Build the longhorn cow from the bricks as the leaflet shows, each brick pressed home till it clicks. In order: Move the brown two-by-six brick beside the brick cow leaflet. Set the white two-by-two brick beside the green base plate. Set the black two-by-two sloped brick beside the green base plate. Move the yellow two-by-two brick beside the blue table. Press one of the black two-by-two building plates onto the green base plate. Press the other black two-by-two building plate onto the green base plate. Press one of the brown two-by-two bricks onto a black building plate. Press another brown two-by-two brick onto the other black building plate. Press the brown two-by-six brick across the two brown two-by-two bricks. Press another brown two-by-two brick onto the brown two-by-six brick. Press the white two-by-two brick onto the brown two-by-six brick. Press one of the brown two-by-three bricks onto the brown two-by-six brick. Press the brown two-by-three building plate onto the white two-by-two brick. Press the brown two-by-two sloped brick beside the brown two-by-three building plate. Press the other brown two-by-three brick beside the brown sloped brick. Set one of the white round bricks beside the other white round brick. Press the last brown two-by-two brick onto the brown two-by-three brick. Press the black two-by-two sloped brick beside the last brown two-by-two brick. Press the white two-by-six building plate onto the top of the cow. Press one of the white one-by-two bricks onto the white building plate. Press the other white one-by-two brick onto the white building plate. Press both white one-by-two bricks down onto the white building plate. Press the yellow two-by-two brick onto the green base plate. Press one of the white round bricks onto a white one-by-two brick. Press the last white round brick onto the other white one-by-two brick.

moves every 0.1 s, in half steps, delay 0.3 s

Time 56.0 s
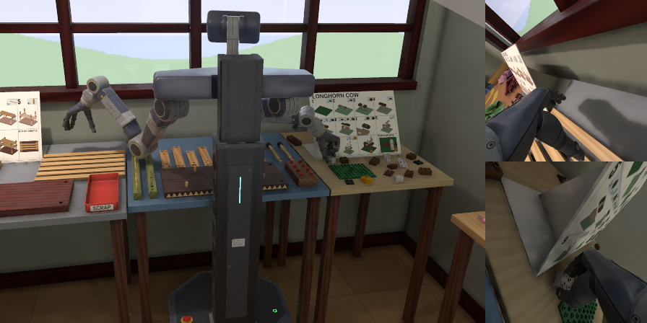C523 R599693724523594474575500566015t515526624i515567625m507545563r490542556l478541551e495647730 L330667729500600500594500466096t515512623i521394624m504394625r487393622l472396602e402672698

hold
hold
Rt501512497i502488497
R502498499t500501500i500499500
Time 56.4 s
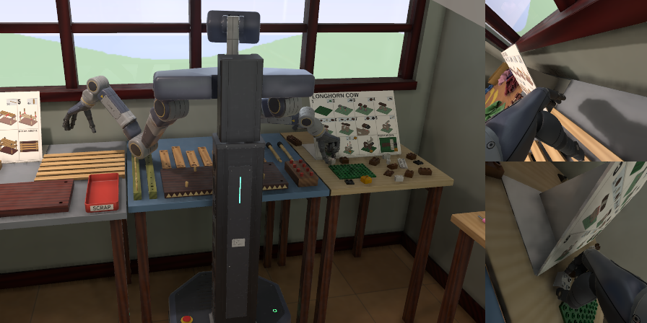C523 R598693724523594474575500566016t515526624i515567625m507545563r490542556l478541551e495647730 L330667729500600500594500466096t515512623i521394624m504394625r487393622l472396602e402672698

Rt500499500i500501500
Rt500497500i500502500
Rt500497500i500503500
Rt500495500i500505500m500499503r500499502l500499501
Rm500499506r500497503l500498505
Rr500499506
Rm499500506r500499504
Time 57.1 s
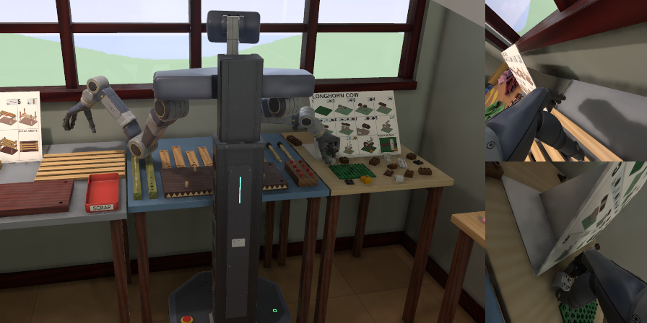C523 R599693724523594474575500566021t515522624i515571625m507545563r490542556l478541551e495647730 L330667729500600500594500466096t515512623i521394624m504394625r487393622l472396602e402672698

Rm499500506r500500503l501500502
R500490497r500500502l501500502e499488506
R499474498m500500502r500500502e499478511
R489470496m500500501r500500502l500500502e488474501
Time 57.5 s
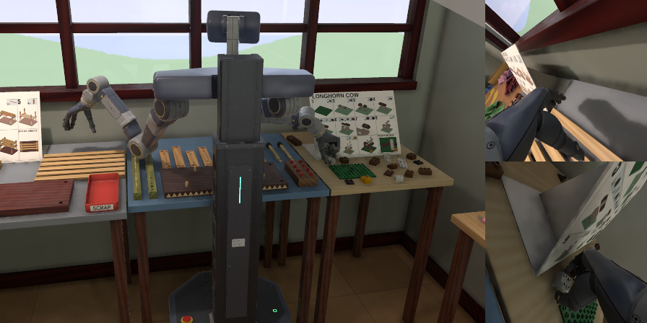C523 R599693724523594474575500566025t515519624i515574625m506544570r490540562l478539556e495647730 L330667729500600500594500466096t515512623i521394624m504394625r487393622l472396602e402672698

R472478494498498501500m500500501r500500502
R449484494496496501500i501501500r500500502l500500502
R427486491494496499500
R413486497494494499500t500499500i500501500r500500501
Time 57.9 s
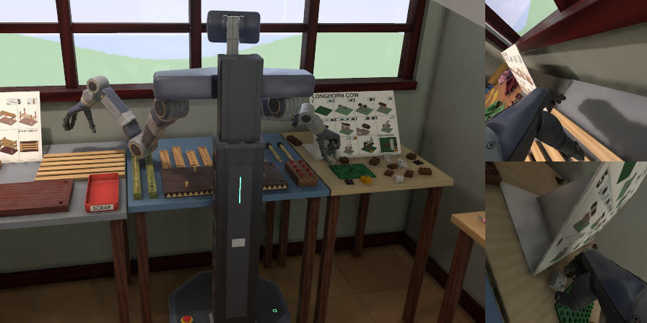C523 R596688724523594474575500567025t515519624i515575625m506544573r490540564l478539558e492642730 L330667729500600500594500466096t515512623i521394624m504394625r487393622l472396602e402672698

R409486508494494499500e419396391
R420490528496496501500
R438492557499496498500t500499500
R458494582502496496500t500499500i500501500
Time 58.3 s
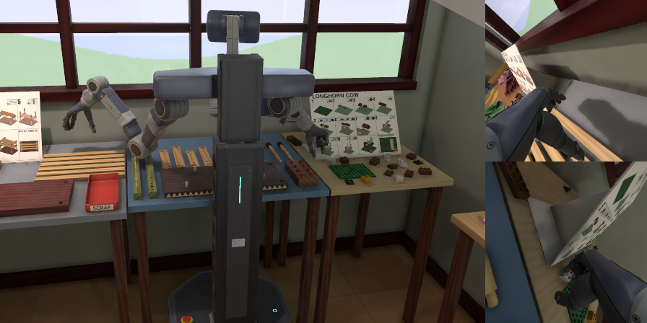C523 R580685723524593471572503569026t515518624i515576625m506544574r490540566l478539560e473626709 L330667729500600500594500466096t515512623i521394624m504394625r487393622l472396602e402672698

R473496595505498496500
R487500600505500496500t500499500i500501500
R495500601505500496500i500501500
R504500599508498497500t500499500e518528545
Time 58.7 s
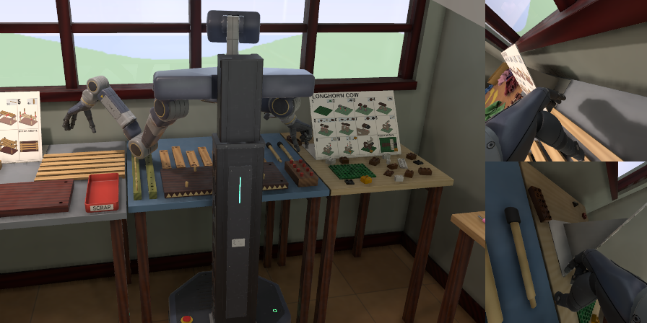C523 R567683738527592472570501572028t515517624i515576625m506544574r490540566l478539560e469615702 L330667729500600500594500466096t515512623i521394624m504394625r487393622l472396602e402672698

R519500598508496497500e526518559
R539500591505496496500e537516573
R556500583503496498500e548514580
R570502575503496498500t500499500e556510581
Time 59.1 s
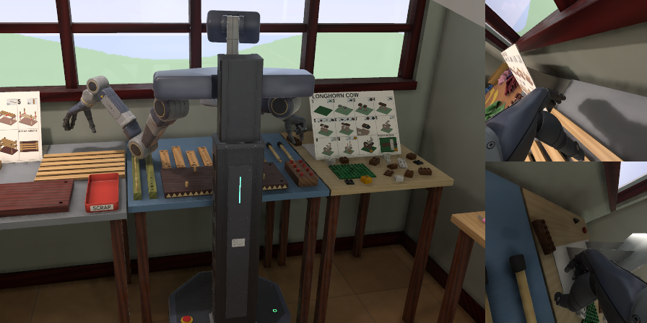C523 R567683761530593476569496572029t515517624i515577625m506544574r490540566l478539560e473621712 L330667729500600500594500466096t515512623i521394624m504394625r487393622l472396602e402672698

R577502569502496496500e565506579
R582502565502496496500
R582502565503494498500
R582502565503494498500e578510560
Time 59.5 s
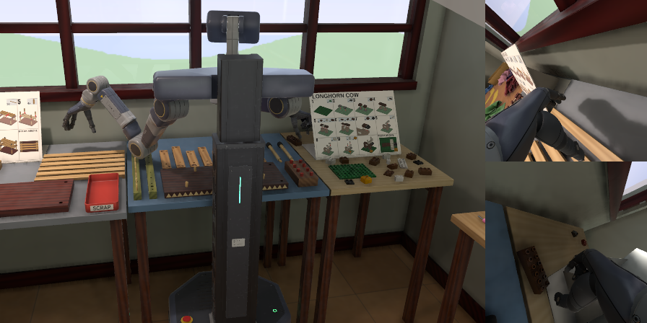C523 R579683780533592479567493574029t515516624i515577625m506544574r490540566l478539560e486623729 L330667729500600500594500466096t515512623i521394624m504394625r487393622l472396602e402672698

R581502564502496496500e579514552
R581502564502496496500i500501500e586518547
R582502565503494498500e592518542
R581504564503494498500e593518534
